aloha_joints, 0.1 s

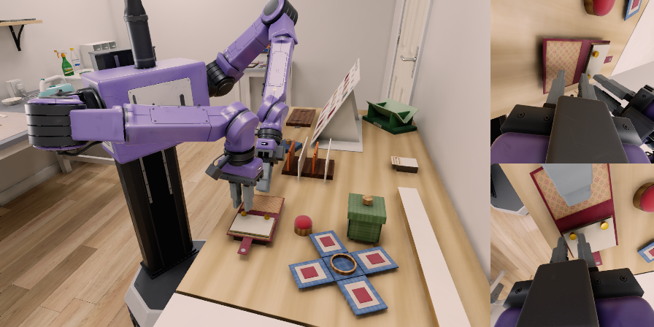R joints 103 18 76 92 -49 -95 -12, 481 -3 869, 0 0 -100, 93 38 0, 21. L joints 144 30 23 128 -59 -5 89, 462 84 868, 33 -53 -78, 42 -66 63, 26. Torso joints 658. Base. Camera 961 -382 1303, -68 56 -47, 66 75 -5
[2.516, 0.524, 0.404, 2.233, -1.033, -0.089, 1.562, 0.28, 1.802, 0.311, 1.321, 1.604, -0.849, -1.662, -0.210, 0.22, 0.658, 0.000, 0.000, 0.000]

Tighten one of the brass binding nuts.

[2.516, 0.525, 0.404, 2.233, -1.033, -0.089, 1.562, 0.28, 1.799, 0.313, 1.320, 1.606, -0.853, -1.657, -0.215, 0.22, 0.658, 0.000, 0.000, -0.001]
